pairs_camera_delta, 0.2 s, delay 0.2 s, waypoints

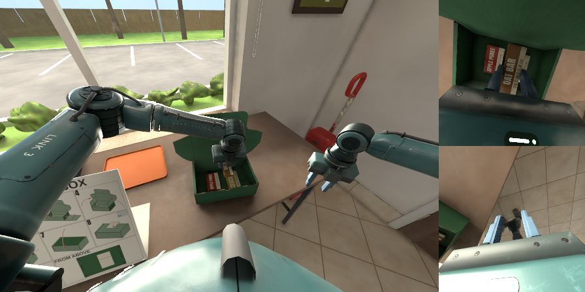R 334 134 502, -1 74 67, 91 28 -30, 40. L 27 73 582, -5 53 85, 98 -12 14, 35. Base. Head 5 42. Camera 567, 0 -74 -67

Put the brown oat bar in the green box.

R: position x=+0 y=+0 z=+0 rotation rx=+0.8 ry=+0.3 rz=-0.3 | L: position x=+34 y=-4 z=+11 rotation rx=+0.4 ry=+1.1 rz=+0.1 grip=-11 | base forward=+0 left=+0 turn_left=+0.0 | head pan=-0.2 tilt=-0.2
